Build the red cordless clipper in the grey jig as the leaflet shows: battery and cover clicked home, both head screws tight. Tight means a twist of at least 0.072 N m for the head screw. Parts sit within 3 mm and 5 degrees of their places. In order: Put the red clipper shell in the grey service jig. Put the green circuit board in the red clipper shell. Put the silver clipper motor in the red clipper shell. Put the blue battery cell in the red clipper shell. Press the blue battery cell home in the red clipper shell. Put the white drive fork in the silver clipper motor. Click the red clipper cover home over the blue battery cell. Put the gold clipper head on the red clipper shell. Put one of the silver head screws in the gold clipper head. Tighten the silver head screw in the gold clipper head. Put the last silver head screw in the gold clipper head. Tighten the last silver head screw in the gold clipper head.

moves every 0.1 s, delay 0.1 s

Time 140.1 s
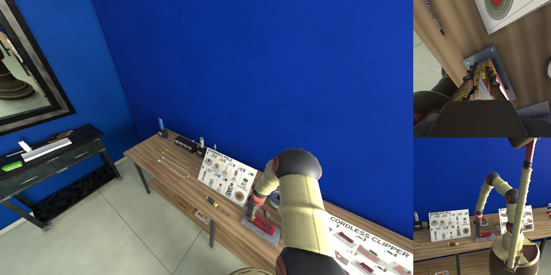C536 R572736359500600500573500568014e561573313

R498498496500442500500
R499500495500441500500
R499501496500445501500
R499501497500466501500
R500500498500488500486
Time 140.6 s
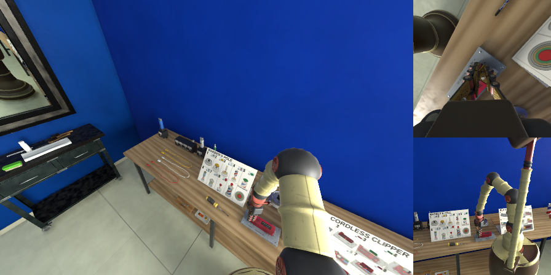C536 R571737357500600500486500599014e561573313

hold
hold
hold
hold
hold
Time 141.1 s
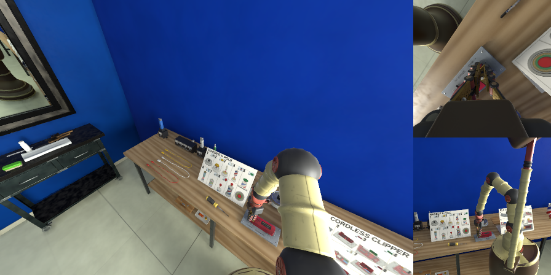C536 R571737357500600500484500599009e561573313

hold
hold
hold
hold
R500500500500525500500
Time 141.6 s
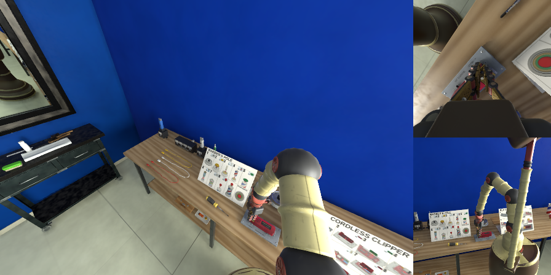C536 R571737357500600500485500599008e561573313

R500500502500550500500
R501500502500558500500
R501500502500559499500
R502500502500559499500
R503500502500559500500
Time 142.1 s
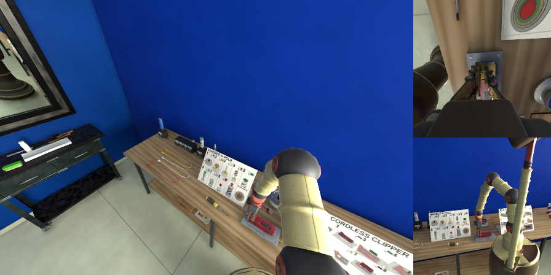C536 R572737359500600500576500564008e561574314

R504500501500560500500
R504500500500556500500
R503500500500535499500
hold
R501500500500502500500
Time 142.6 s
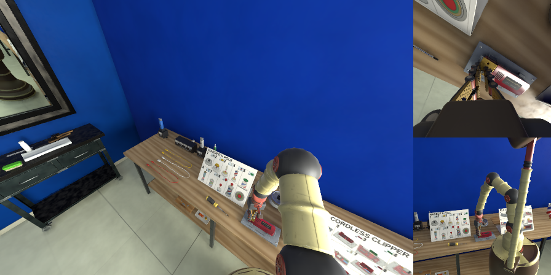C536 R573737359500600500600500495008e562574314

Re498505495
hold
hold
R501500500501500500510
R501500500501500500506
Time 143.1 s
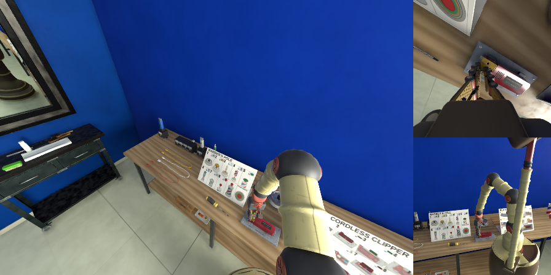C536 R573737359500600500600500494008e562575313

hold
hold
hold
hold
hold
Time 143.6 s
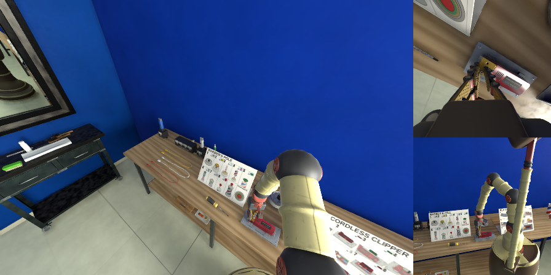C536 R573737359500600500600500494013e562574313

hold
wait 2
R498498499500476500500
R497497499500451500500
R496496499500442500500
R497497498501441500500
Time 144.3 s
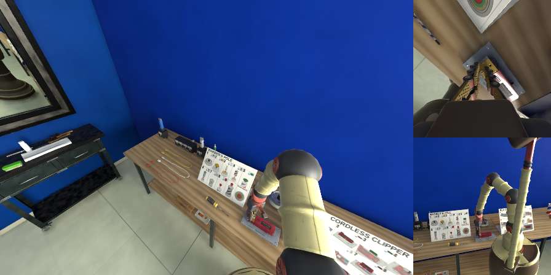C536 R572737359500600500592500540014e561574313

R498498496501441500500
R498498496500441500500
R499499497500441500500
R499501496500446501500
R500501497500467501500
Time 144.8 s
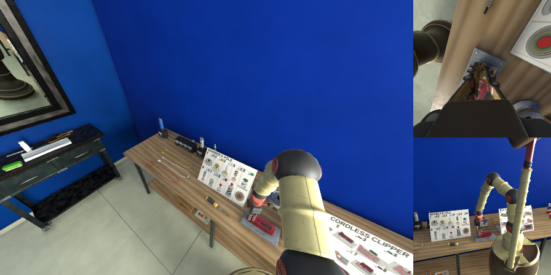C536 R571737358500600500505500600014e560573312

R500500498500488500487
hold
hold
hold
hold
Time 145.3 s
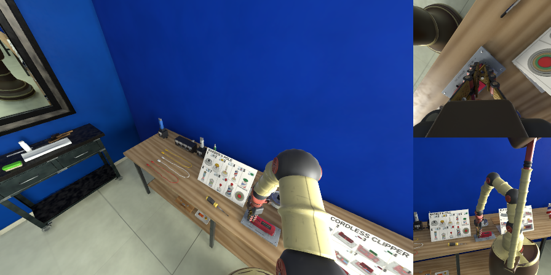C536 R571737357500600500484500599012e560574312

hold
hold
hold
hold
hold
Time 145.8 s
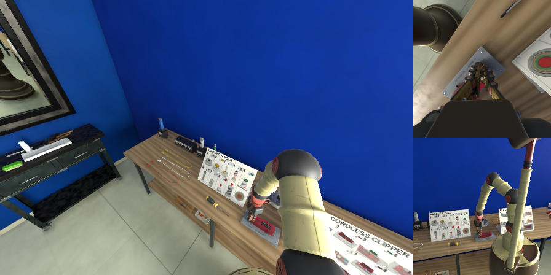C536 R571737357500600500485500599008e561574312

R500500500500525500500
R500500501500550500500
R501500502500559500500
R501500502500559499500
R502500502500559499500
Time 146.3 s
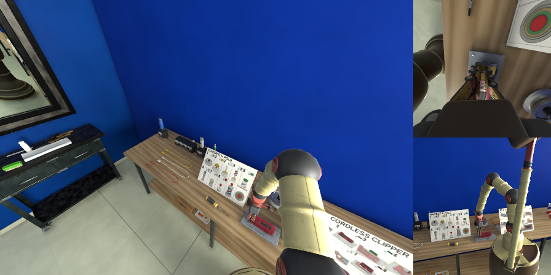C536 R572737358500600500561500580008e561574313

R503500501500559500500
R504500501500560500500
R504500500500556500500
R503500499500535499500
R501500499500513499500
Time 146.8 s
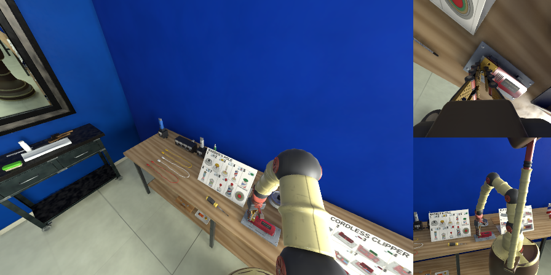C536 R573737359500600500600500496008e562574313

hold
hold
R501500499500500500510
R501500499500500500506
hold
hold
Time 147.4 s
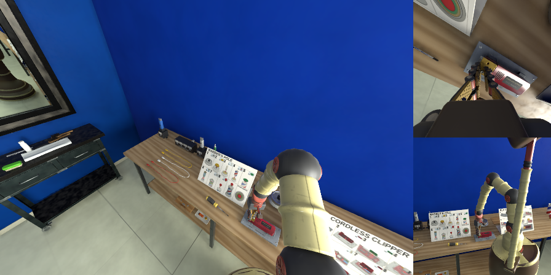C536 R573737359500600500600500495008e562574313

hold
hold
hold
hold
R498498499500476500500
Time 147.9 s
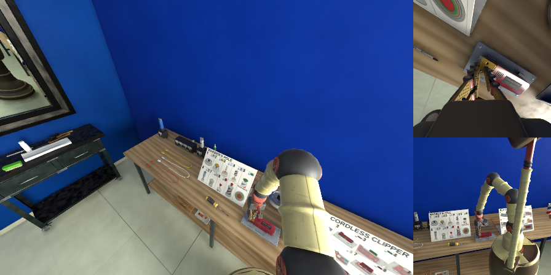C536 R573737359500600500600500495013e562574313

R497497499500451500500
R497497499500442500500
R497497498500441501500
R497498496500441501500
R498499495501442500500
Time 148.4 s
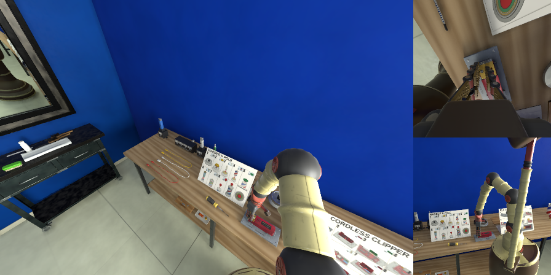C536 R572736358500600500565500576014e561573313

R499500495501442500500
R499501496500445500500
R499501498500466500500
R500500499500488500486
hold
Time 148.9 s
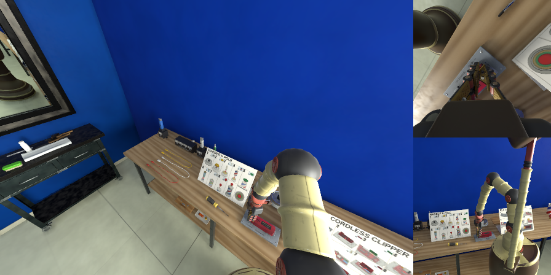C536 R571737357500600501485500599014e560573313

hold
hold
hold
hold
hold
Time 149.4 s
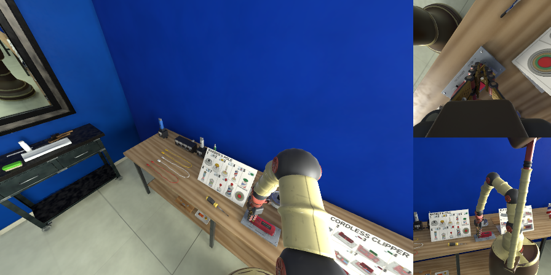C536 R572737357500600500484500599008e561573313

hold
hold
hold
R500500499500525500500
R500500501500550500500
R500500502500559500500
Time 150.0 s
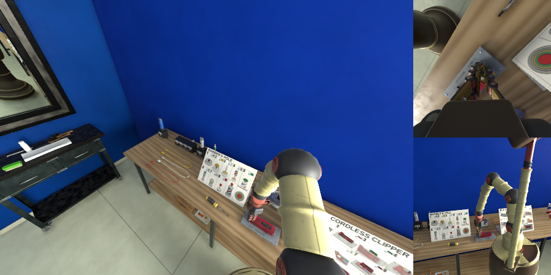C536 R572737357500600500499500600008e561574313

R501500502500559500500
R502500501500559500500
R503500501500560500500
R503500500500560500500
R503500500500555499500
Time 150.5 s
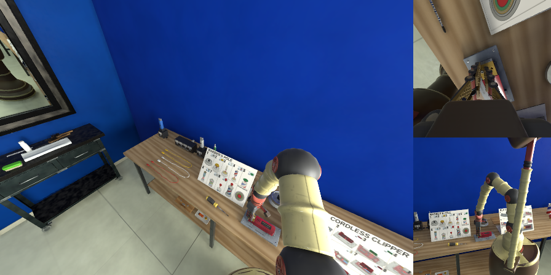C536 R572737359500600500589500546008e561574314

R503500500500535500500
R501500499500513500500
R501500499
hold
R501500499500501500510
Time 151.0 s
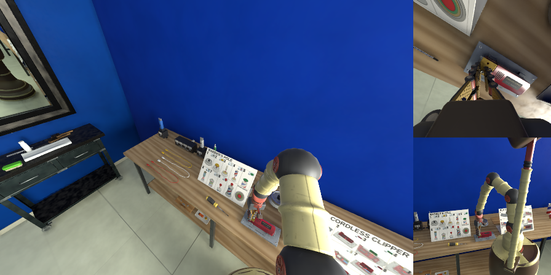C536 R573737359500600500600500495008e562574314

R501500499500501500506
hold
hold
hold
hold
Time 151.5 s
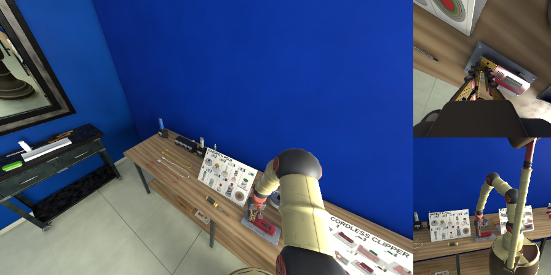C536 R573737359500600500600500494013e562574314

hold
hold
R498498499500475500500
R497497499500450500500
R496497499500442500500
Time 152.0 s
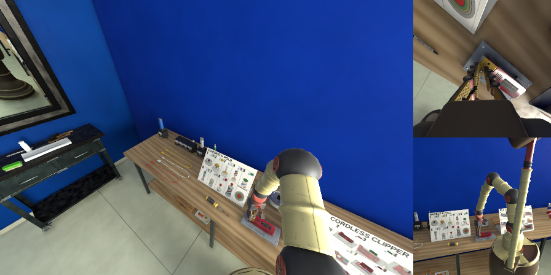C536 R573737359500600500595500530013e561574313

R497497498500442500500
R498498497500441500500
R498499496500441501500
R498500495500442501500
R499501496501446501500
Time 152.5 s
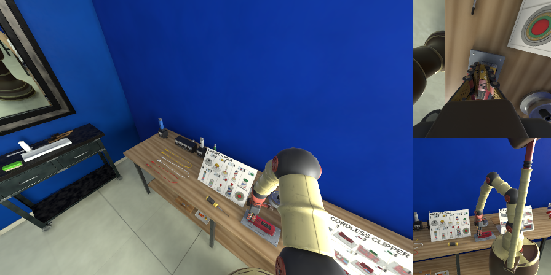C536 R571737357500600500515500599014e561573313

R500501497501466500500
R500501498500488500487
hold
hold
hold
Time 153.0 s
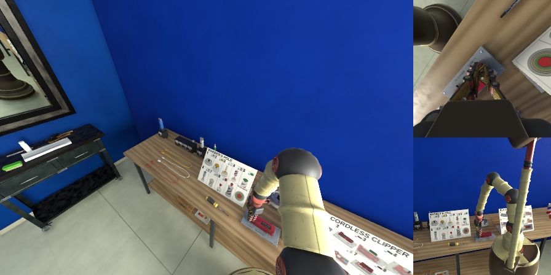C536 R572737358500600500484500599014e561573313

hold
hold
hold
hold
hold
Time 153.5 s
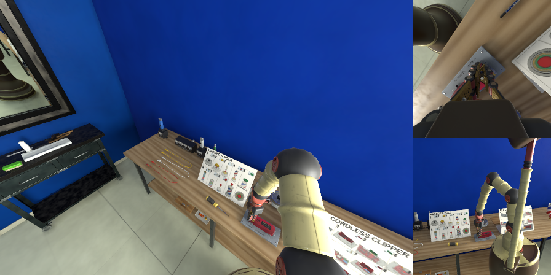C536 R572737357500600500485500599008e561573313

hold
R500500500500525500500
R500500501500550500500
R500500502500559500500
R501500502499560500500
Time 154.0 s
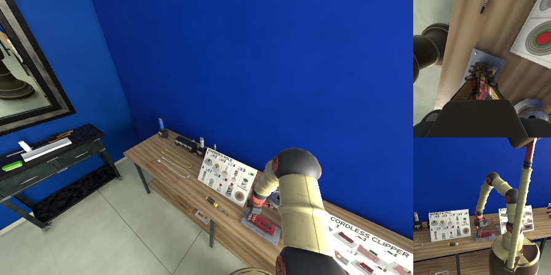C536 R572737358500600501531499595008e561573313

R502500502500560500500
R503500501500560499500
R503500500500560499500
R503500500500556500500
R503500500500536500500
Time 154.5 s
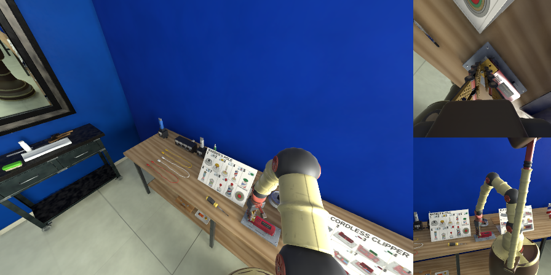C536 R573737359500600500599500516008e561574314

hold
hold
hold
R501500499501501500510
R501500499501501500506e497507496
hold
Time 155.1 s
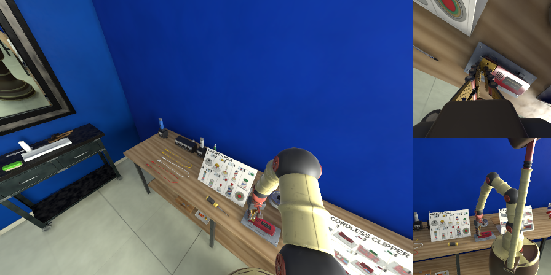C536 R573737359500600500600500495008e562574314

hold
hold
hold
hold
hold
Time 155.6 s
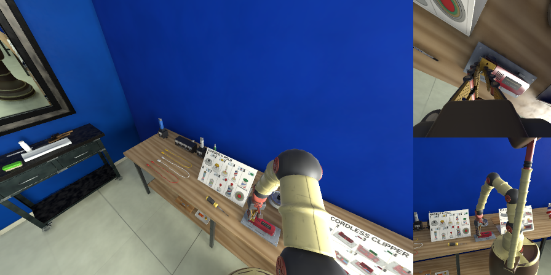C536 R573737359500600500600500495013e562574313

hold
hold
R498499499500476500500
R497497498500451500500
R496496497500442500500
R497497497500442500500
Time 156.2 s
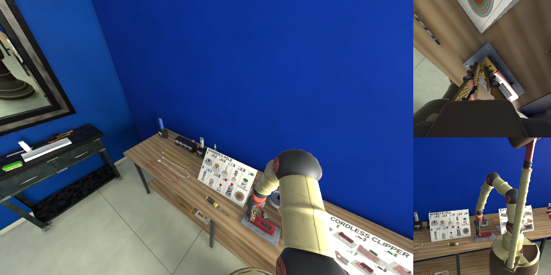C536 R572737359500600500591500541014e561574313

R497498497500442500500
R498499496500441501500
R499500496501441501500
R500501496501446500500
R500501497500466500500
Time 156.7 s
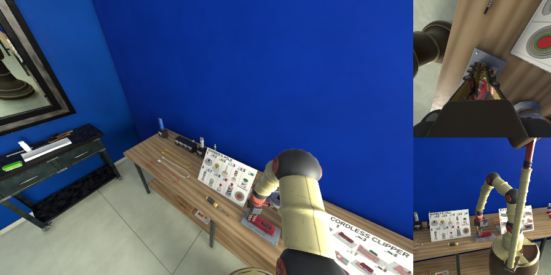C536 R572737357500600500495500600014e560574312

R499501498500488500487
hold
hold
hold
hold
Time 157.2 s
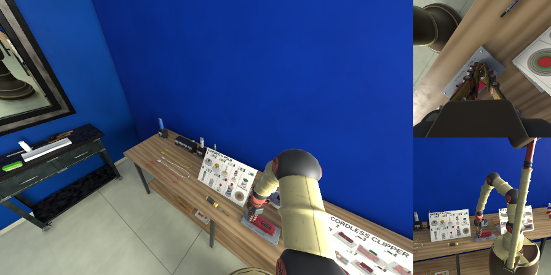C536 R572737358500600501484499599013e560574312

hold
hold
hold
hold
hold
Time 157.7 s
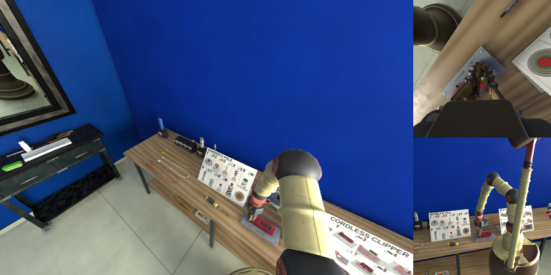C536 R571737357500600501484499599008e560574312

R499500498499501500510
R499500498499501500506
hold
hold
hold
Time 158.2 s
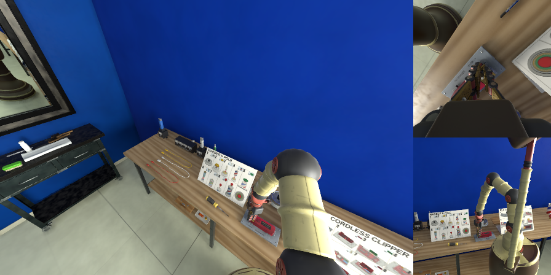C536 R571737357500600500485500599009e560574313

hold
hold
hold
hold
hold
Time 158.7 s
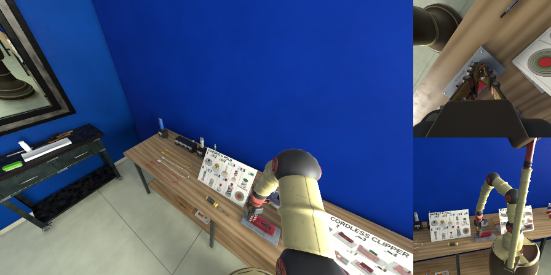C536 R571737357500600500485500599013e560574313

hold
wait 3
R499499498
hold
hold
R500501499500500500487
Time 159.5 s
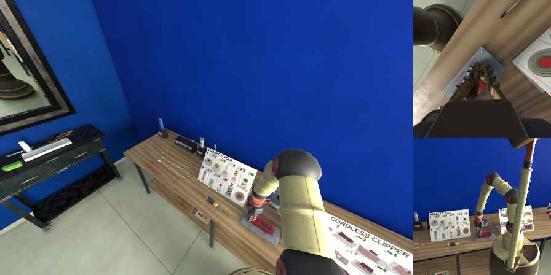C536 R571737357500600500485500599013e560574312

hold
hold
hold
hold
hold
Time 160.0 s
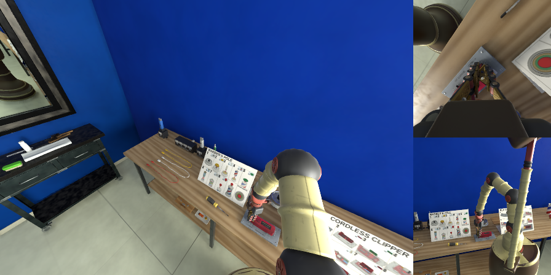C536 R571737357500600500484500599011e560574313

hold
hold
hold
hold
R500500500500525500500
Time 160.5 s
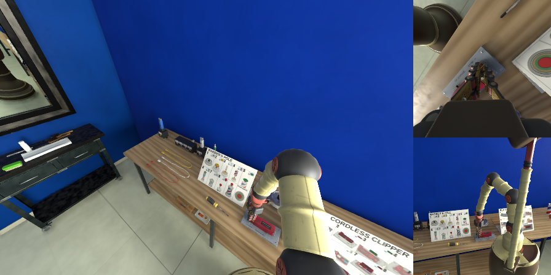C536 R571737357500600500484500599008e561574313

R500500501500550500500
R500500502500559500500
R501500502500560500500
R502500502500560499500
R503500501500556499500
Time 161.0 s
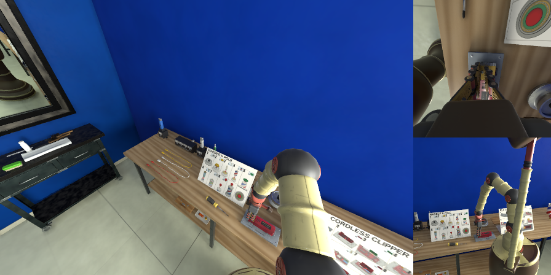C536 R572737359500600500569500573008e561574313

R502500500500536500500
hold
hold
hold
R500500499500501500510
R500500499500501500506
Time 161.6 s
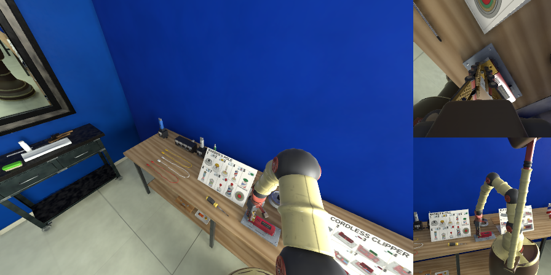C536 R572737359500600500592500538008e561574313

hold
hold
hold
hold
hold
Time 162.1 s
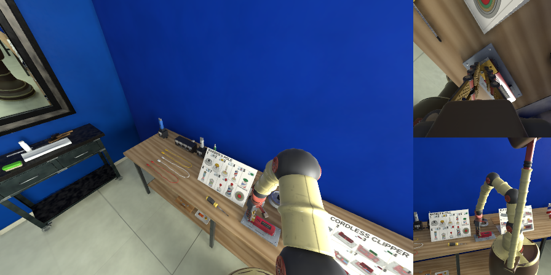C536 R572737359500600500593500538013e561574314

R500501498
hold
hold
R500487498
R501472499500500499509
R507457502501499499500
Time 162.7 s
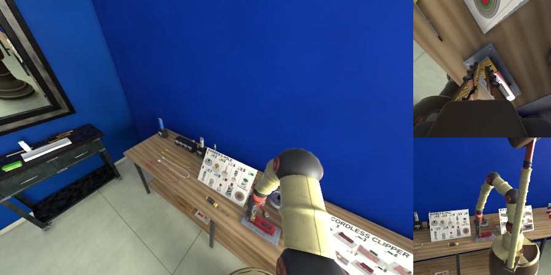C536 R572733359500600500593500538014e561573312

R514449503500498500500e500476473
R528449508499497501500e506481478
R540455513499495500500e512487487
R547460516500494500500e515492493
R550464517500494500500
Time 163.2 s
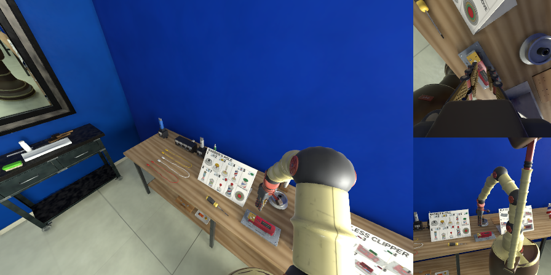C536 R587709364500600500590500544023e563561300

R553467516499494500500
R554469516499494499500
R555473516500494499500
R556476517501494499500
R557480517500494499500
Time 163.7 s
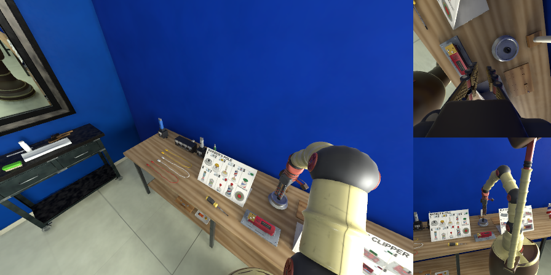C536 R619692373499600500584501554023e576561300

R558483516500494499500
R559488515500494499500
R560492513501494499500
R560498508501494499500
R561503501501494499500
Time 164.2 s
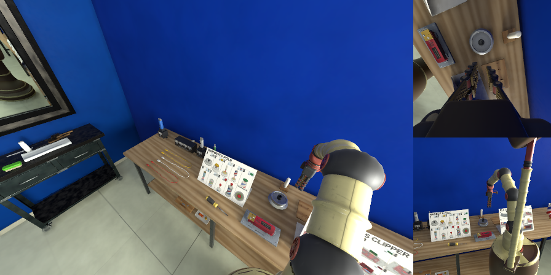C536 R651687381499600500577501564023e592571307

R559511493501493499500
R557517486501493499500
R552523478500494499500
R549526474500494498500
R546530471501494498500
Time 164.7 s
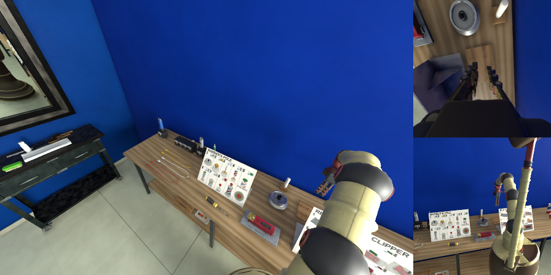C536 R682697373499600499568501573023e610586308

R543532470501494499500
R540536471501494499500
R537540473500495499500
R529544478500496499500
R520546485501497498500
